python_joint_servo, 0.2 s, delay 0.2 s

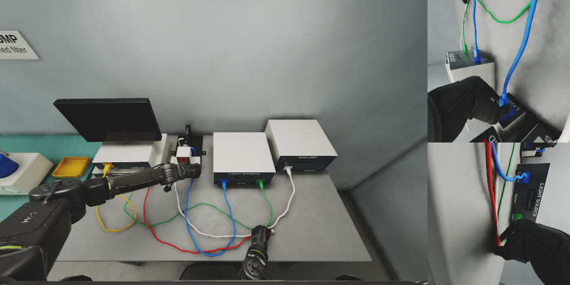R joints -32 14 -33 103 -72 -63 36, 263 -211 862, 17 -75 -64, 98 22 1, 0, tips 13 40 104, 11 64 105, 5 38 53, -8 35 47, -18 35 43. L joints 48 35 -91 82 25 -19 -35, 540 98 902, 74 11 -67, 9 96 26, 1, tips 22 -31 103, 13 -52 106, 6 -38 53, -9 -36 47, -18 -35 42. Torso joints 923. Base. Head 0 50. Camera 125 0 1590, 65 0 -76, 0 -100 0
right.servo_j([-0.553, 0.245, -0.567, 1.801, -1.258, -1.093, 0.626])
right.gripper.move(0.000)
right.move_thumb(0.013, 0.040, 0.104)
right.move_index(0.011, 0.064, 0.105)
right.move_middle(0.005, 0.038, 0.053)
right.move_ring(-0.008, 0.035, 0.047)
right.move_little(-0.018, 0.035, 0.043)
left.servo_j([0.835, 0.609, -1.582, 1.434, 0.442, -0.338, -0.616])
left.gripper.move(0.001)
left.move_thumb(0.022, -0.031, 0.103)
left.move_index(0.013, -0.052, 0.106)
left.move_middle(0.006, -0.038, 0.053)
left.move_ring(-0.009, -0.036, 0.047)
left.move_little(-0.018, -0.035, 0.042)
torso.move(0.923)
base.move(0.000, 0.000, 0.000)
head.move(-0.001, 0.869)

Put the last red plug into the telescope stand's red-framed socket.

right.servo_j([-0.569, 0.250, -0.564, 1.837, -1.242, -1.102, 0.595])
right.move_thumb(0.015, 0.059, 0.094)
right.move_index(0.015, 0.040, 0.099)
right.move_middle(0.005, 0.038, 0.052)
right.move_little(-0.018, 0.034, 0.043)
left.servo_j([0.817, 0.615, -1.560, 1.448, 0.415, -0.354, -0.607])
left.gripper.move(0.000)
left.move_thumb(0.017, -0.052, 0.094)
left.move_index(0.019, -0.023, 0.092)
left.move_ring(-0.009, -0.035, 0.047)
left.move_little(-0.018, -0.034, 0.043)
